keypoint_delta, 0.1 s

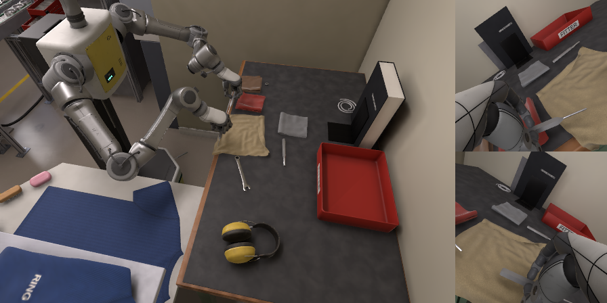R -32 827 774, 11 99 9, 98 -9 -20, 0, tips 17 37 122, 20 60 123, 7 48 69, -11 46 62. L 20 828 989, 7 99 -7, -97 9 24, 0, tips 18 -39 122, 19 -61 124, 7 -48 69, -11 -47 60. Base. Camera 1820, -1 78 62, 100 1 0

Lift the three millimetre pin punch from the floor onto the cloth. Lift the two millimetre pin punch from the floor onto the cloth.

R500500500t500504499i501496498m500500501r500500500 L500500500500499499500499499t498494497i501504498m500500499r500500500 B500500500
